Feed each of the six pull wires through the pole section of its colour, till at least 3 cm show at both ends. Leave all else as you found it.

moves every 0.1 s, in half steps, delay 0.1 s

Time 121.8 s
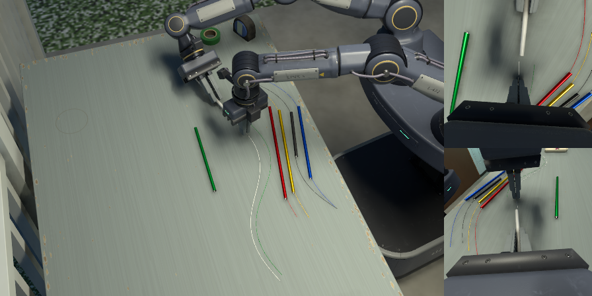C554 R493796509547557433418500443008e540743568 L511797483500600500582500557001e590729481

R503498488
R506498485
R509498487
R513498487 L504498500
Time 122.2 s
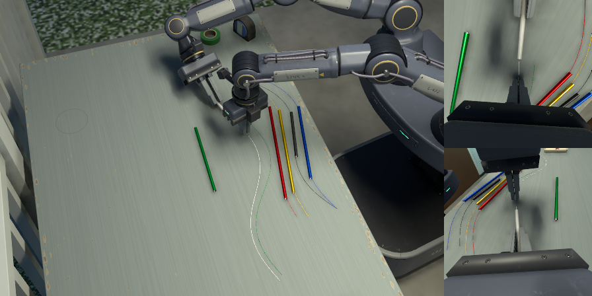C554 R494796507547557433418500443008e540743567 L511797483500600500582500557001e590729481

R514498484 L504498500500500500507
R520498480
R523496475
R523496473
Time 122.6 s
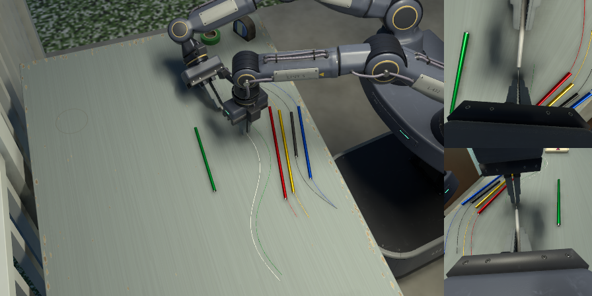C554 R497796503547557433418500443008e541740567 L511797483500600500582500557007e590729481

R521498476
R515498486
R507498493
hold
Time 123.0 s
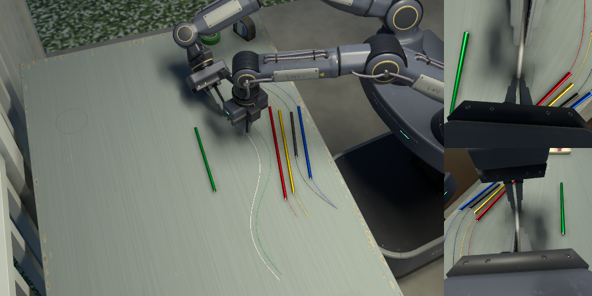C554 R500796499547557433418500443008e542737566 L511797483500600500582500557007e590729481

L504496498
L506488495
L511480487
L515476468505498506500
L514480448511496511500
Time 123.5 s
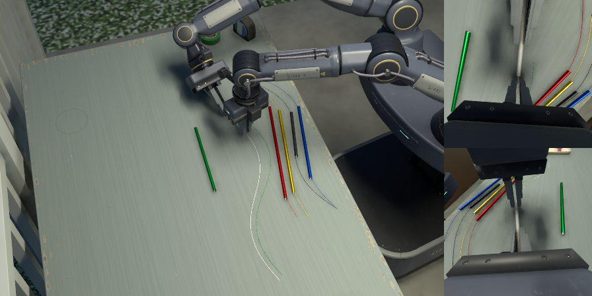C554 R500796499547557433418500443008e542737566 L512795482500600500582500557007e590727481

R505498493500498500500 L510488426520492518500
R507498487500496500500 L505496415525490523500
R508498483500494500500 L502498409529490527500
R508498483500494500500 L501496413529490527497
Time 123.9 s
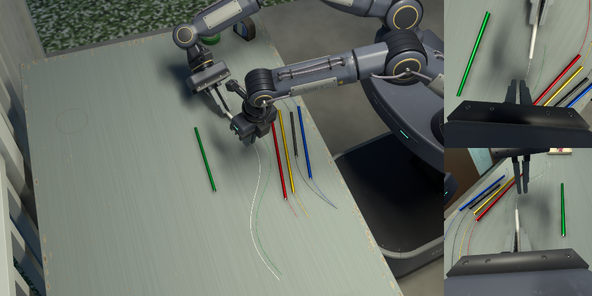C554 R500796498548557433419500442008e541737565 L514793468488599512579502561007e597716470

R508498483500494500500 L498496410529490527500
R508498485500494500500 L498496410529490529500
L500498409527490527500
L500496409527490527500
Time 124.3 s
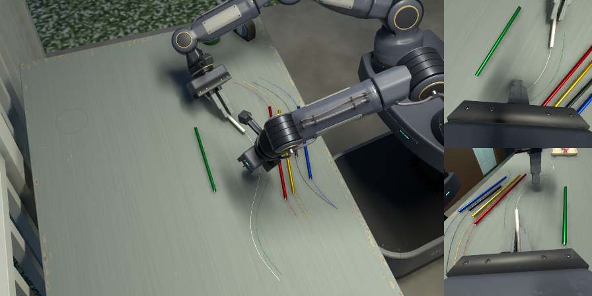C554 R501796495551557435421500438008e541739562 L513792450468590530574504567000e603712450

L500494407529490527500
L500494409529490527500
L500494405529488529500
L500494409529488527500
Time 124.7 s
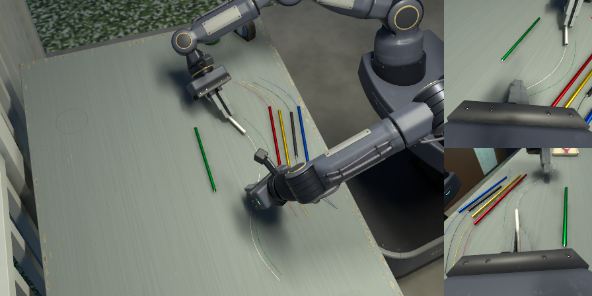C554 R501796494551557436422500438008e541739562 L512791431450575544568503573000e610717432

L503498415525490523500
R502498500 L502502423521492522500
L502512441513496513500
L503520457
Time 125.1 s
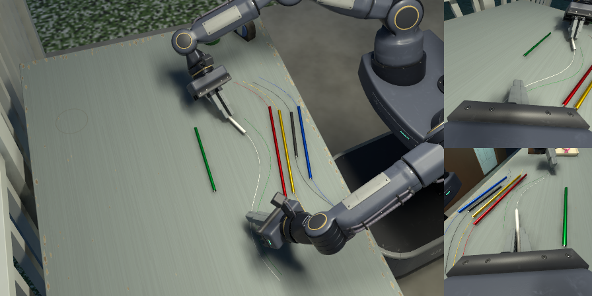C554 R501796494551557436422500438008e541739562 L512791413435556551562501578000e615728418

L502516478
hold
hold
L502498502
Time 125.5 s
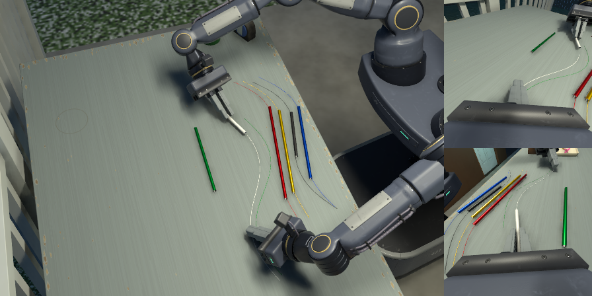C554 R501796494551557436422500438008e541739561 L512794407434553552562500579000e614734415

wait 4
R500500502 L500498502
hold
R502498502
L502498502
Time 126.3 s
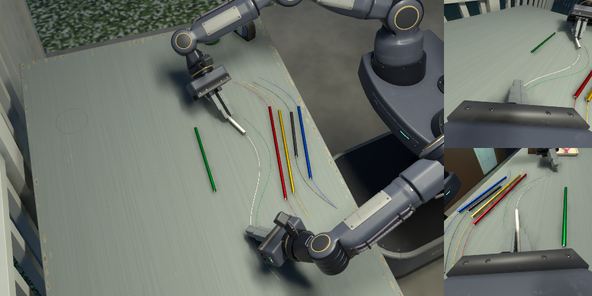C554 R501796494551557436422500438008e541740561 L512794407434553552562500579000e614734415

L502502502
L502508502
L500514500
L500512500
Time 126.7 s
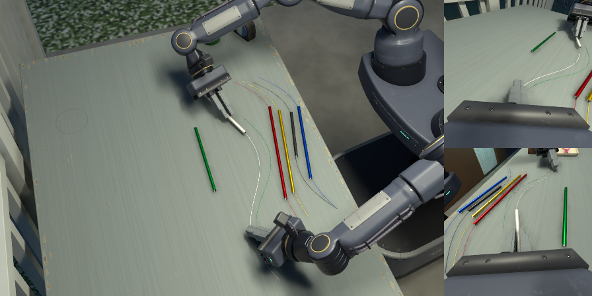C554 R501796494551557436422500438008e541739562 L512795407434553552562500579000e614735415

R509496489502502502500 L496508498
R522492465507506505500 L487504495
R533490448509516507500 L481504494
R535490448509528505500 L475504497
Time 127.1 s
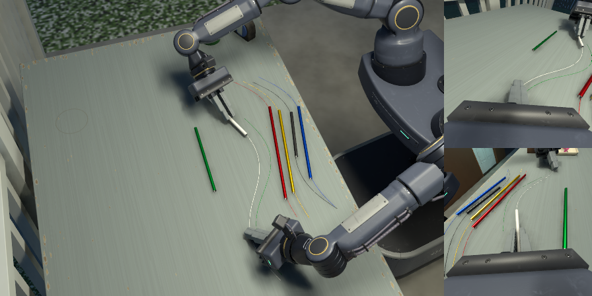C554 R503795491549559436421500439008e542736561 L511797407434553553562499579000e612738415

R533492456504538504500 L480504500
R530496459502540502500
R528498461500540500500 L496504504
R526498463500540500500
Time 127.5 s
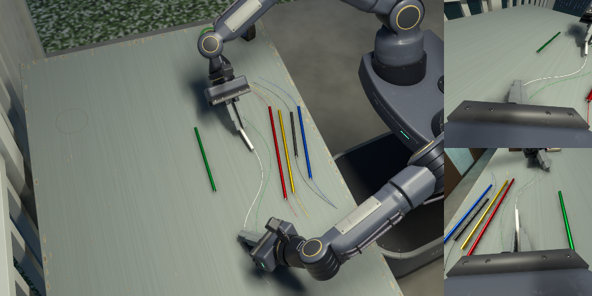C554 R509794482534563430410500456008e548721564 L508797405433553552562500579000e609742416

R524498465500540500500
R524496463500540500500
R522498461498540500500
R518500462496540500500
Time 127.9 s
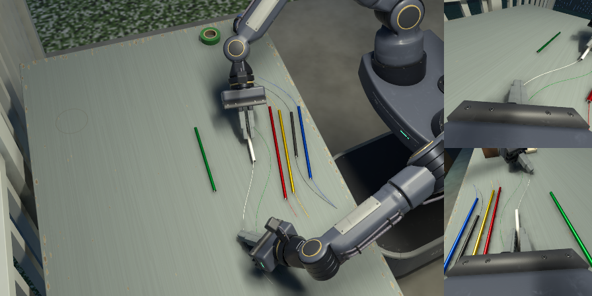C554 R515794473510563423401500487008e554713566 L507797405433553552562500579000e609742416

R515502452494540501500
R511502438494538501500
R502504423494532501500
R488502409494524503500
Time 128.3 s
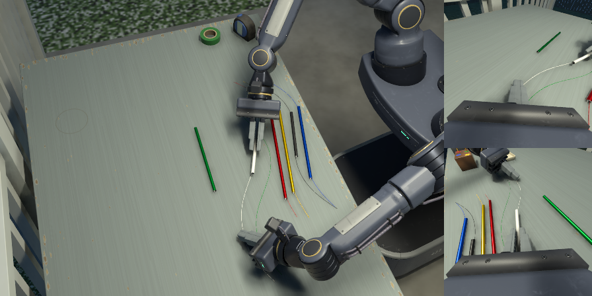C554 R518794463488560421401500515008e555711564 L507797405433553552562500579000e609742416

R477500398494510503500
R469498397496492502500
R470498411498482500500
R476498430500482500500
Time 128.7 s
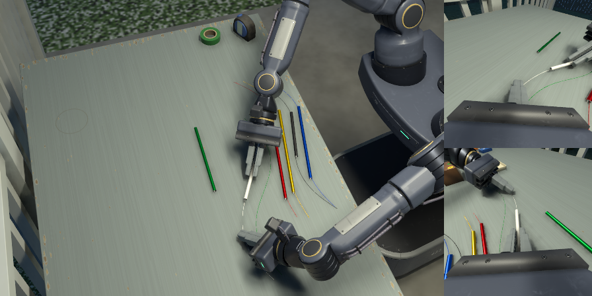C554 R514795443482557420403500523008e553716548 L507797405433553552562500579000e609742416

R485504451500486502500
R490508467500490502500
R494508481498494500504
R497504492
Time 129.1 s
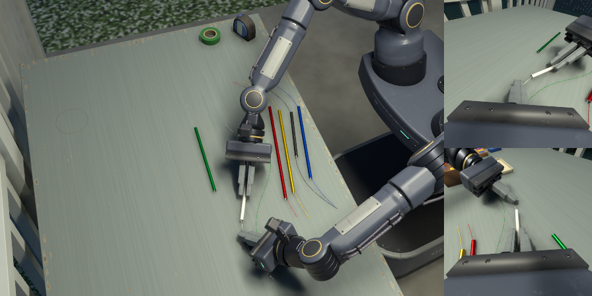C554 R510796431490558419401500513008e554722534 L507797405433553552562500579000e609742416

R500500500
hold
hold
hold
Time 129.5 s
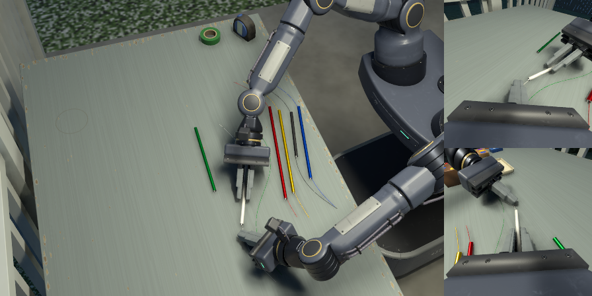C554 R510797429491557418401500511011e554724533 L507797405433553552562500579000e609742416

hold
hold
hold
hold
hold
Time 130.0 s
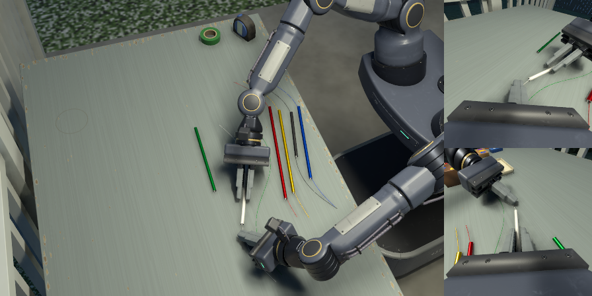C554 R510797430491557418401500511012e554724533 L507797405433553552562500579000e609742416

R500498504
hold
hold
R500500502
R500496502 L501500506498500500509
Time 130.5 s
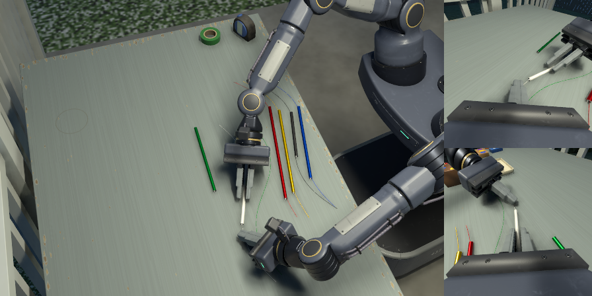C554 R510797430491557418401500511012e554723534 L507797405433553552562500579000e609742416

R500476502 L501482508
R496454504500500500504 L507462513500502500500
R484452522500492500500 L523446526
R466464540498484500500 L541444542500504500500
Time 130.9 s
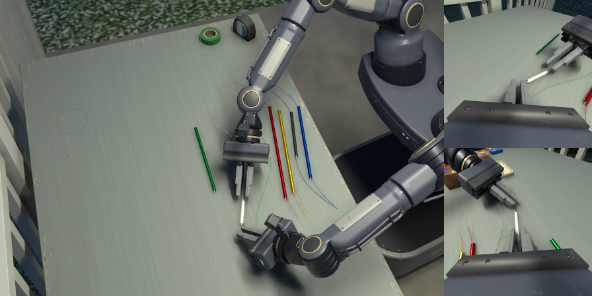C554 R509793430491557418401500511012e555721534 L507794406433553553562500578008e610739416

R446482558498478500500 L541452546500506500500
R441494565496472500500 L532466537e521450512
R435498569496470500500 L518480520
R435500569496472500500
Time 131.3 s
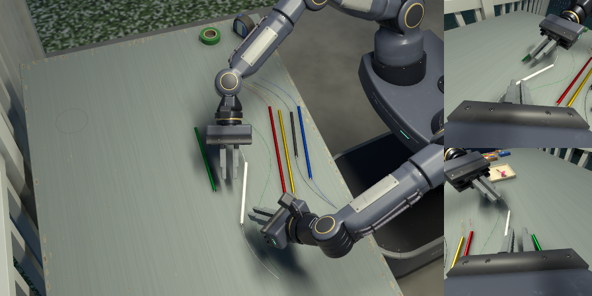C554 R499788440503556417400500496016e551725539 L515784414435553554564500577008e617724418

R442502561498474500500
R455510551498478500500
R477520531498486500500
R493526513 L504498502
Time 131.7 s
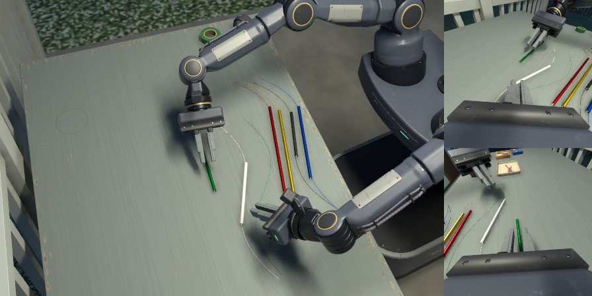C554 R488789452517555418402500479016e544743538 L515783415435553554564500577008e618723418

R502518502
hold
R502500502
hold
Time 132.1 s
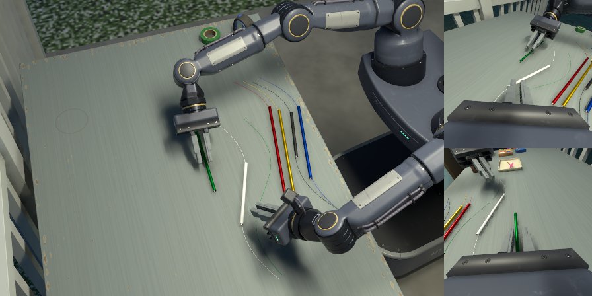C554 R486793454520554418403500476016e543748538 L516783415435553555564500577008e618722418

R504500502
R506506503
R509514505
R507518505
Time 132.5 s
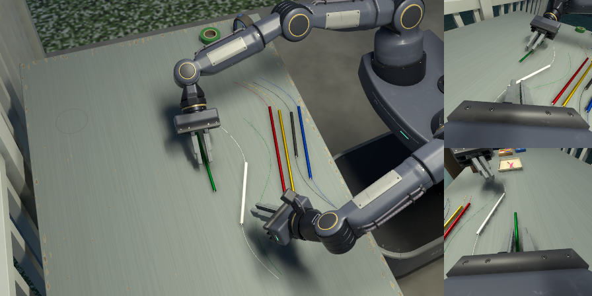C554 R486794454520554418403500476016e543748538 L516783415435553555564500577008e618722418

R504518504 L500498502
hold
R504504502
hold
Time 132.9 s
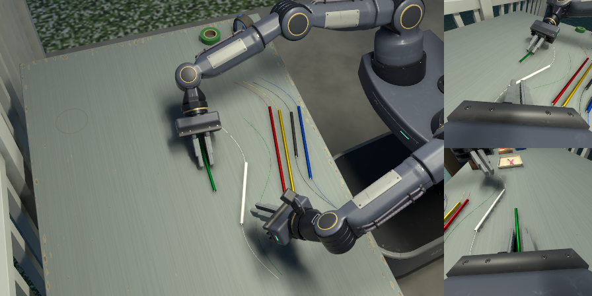C554 R487797455520554418403500476016e543748539 L516783415435553555564500577008e618723418

R502500502502500500497
hold
hold
hold
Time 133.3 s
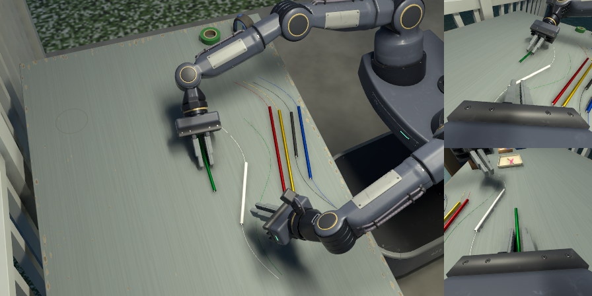C554 R487797455520555419403500476016e543749538 L516783415435553555564500577008e618723418

hold
R504500502500500500497
hold
R502500500500500500497
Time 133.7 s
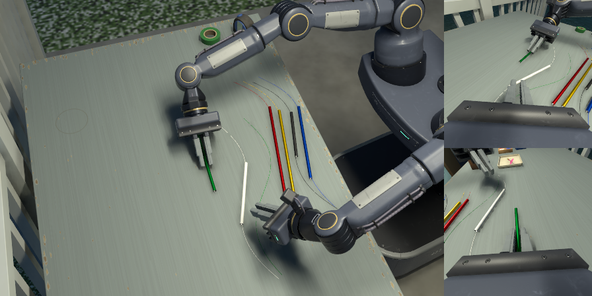C554 R487797455520554419403500476010e543748539 L516783415435553555564500577008e618723418

hold
hold
R504500502
hold
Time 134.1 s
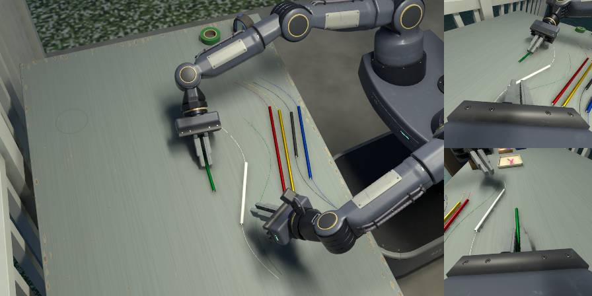C554 R487797455521554419403500476008e543749538 L516783415435553555564500577008e618723418

R503486506 L502500514496502496500
R501460512 L504504536489504489500
R504446536500496500500 L503506562480506484500
R510460569500488500500 L505508580476508479500
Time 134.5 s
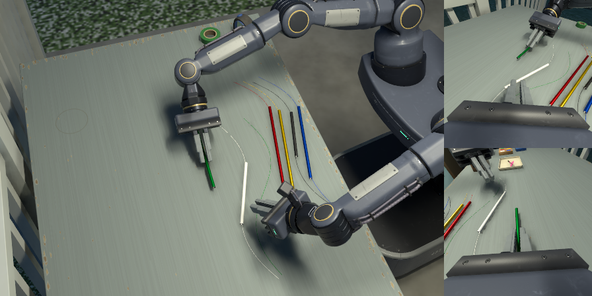C554 R487792456521554419403500475008e543746539 L516784419439559553566500575008e617721420

R515480597500482500500 L504510590471508475500
R520492610500478500500 L504510592471510473500
R523496616500478500500 L506510592471510473500
R523500618500476500500 L506510590471508473500
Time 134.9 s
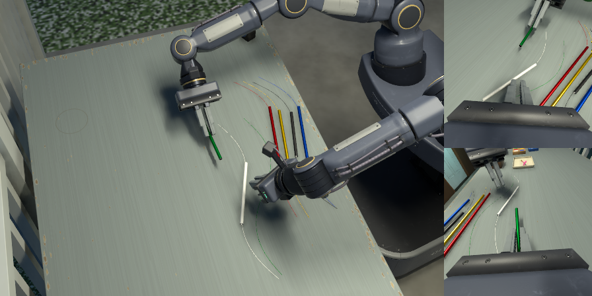C554 R489789476531555422407500463008e542739550 L516786437454578543571503570008e613711434

R523500616500476500500 L506510590471508473500
R523500614500476500500 L505508586471508473500
R520504610500478500500 L505508586471510475500
R520510606500482500500 L506508590471510473500
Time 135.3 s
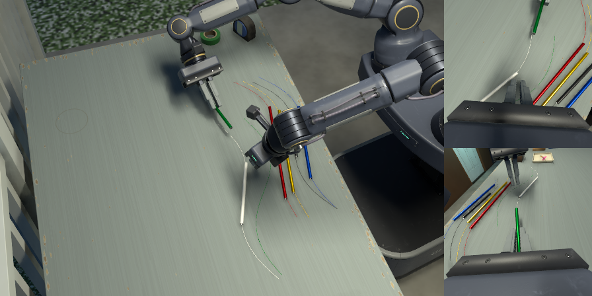C554 R493789500543554428414500449008e542737562 L517789456473592527576503565008e607707453

R516518587500488500500 L508508588471508473500
R513524563 L508506588471508473500
R510522535 L507508582473508477500
R505512513502498500500 L506514572478508480500
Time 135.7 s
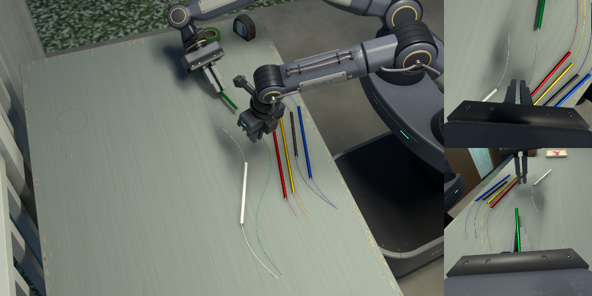C554 R496793516548554431418500443008e542737570 L518790474492599508580501560008e600711472

L505520560487506487500
L503528548
L501524530
L501512512500500500500
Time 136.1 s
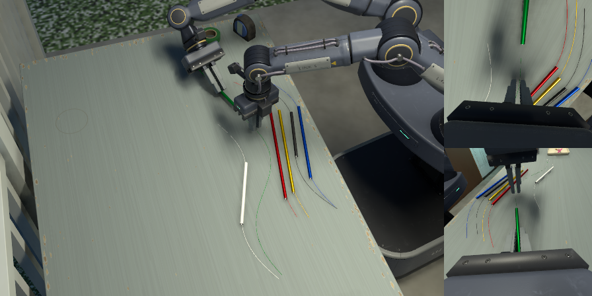C554 R496795517548554431418500443008e542738571 L518795486500600500582500557008e595719483

L502502502
hold
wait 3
R504498498 L504498498
hold
